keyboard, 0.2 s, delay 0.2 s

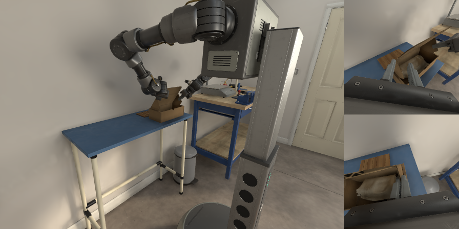R 72 294 1314, -56 65 51, 68 0 73, 2. L -85 232 1108, -13 40 91, 98 21 5, 32. Base. Camera 431, 1 31 95, 100 -3 0

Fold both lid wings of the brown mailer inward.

R> x2 L> a2 r6 s1 i2 e7 j3
